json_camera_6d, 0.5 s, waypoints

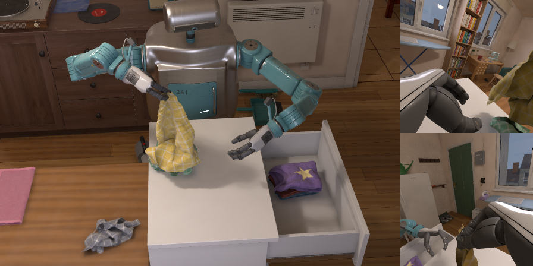R -107 -128 1743, 73 35 58, 38 50 -78, 0, tips 13 42 126, 21 49 125, 4 52 126. L 113 46 1859, -84 24 49, 26 -63 74, 41, tips 15 -19 124, 15 -77 126, 4 -74 126. Base. Camera 1600, -2 -76 -65
{"right": {"position": [-0.107, -0.128, 1.743], "rotation": [0.568, -0.789, -0.234, 0.376, 0.502, -0.779], "gripper": 0.000, "thumb": [0.013, 0.042, 0.126], "index": [0.021, 0.049, 0.125], "middle": [0.004, 0.052, 0.126]}, "left": {"position": [0.113, 0.046, 1.859], "rotation": [-0.485, -0.742, -0.463, 0.256, -0.627, 0.736], "gripper": 0.041, "thumb": [0.015, -0.019, 0.124], "index": [0.015, -0.077, 0.126], "middle": [0.004, -0.074, 0.126]}, "base": [0.000, 0.000, 0.000]}

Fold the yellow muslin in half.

{"right": {"position": [-0.109, -0.138, 1.749], "rotation": [0.521, -0.835, -0.179, 0.496, 0.466, -0.733], "gripper": 0.000, "thumb": [0.016, 0.053, 0.123], "index": [0.020, 0.043, 0.123], "middle": [0.004, 0.049, 0.124]}, "left": {"position": [0.091, 0.056, 1.847], "rotation": [-0.518, -0.751, -0.410, 0.331, -0.618, 0.713], "gripper": 0.041, "thumb": [0.015, -0.019, 0.124], "index": [0.014, -0.077, 0.125], "middle": [0.004, -0.075, 0.126]}, "base": [0.000, 0.000, 0.000]}
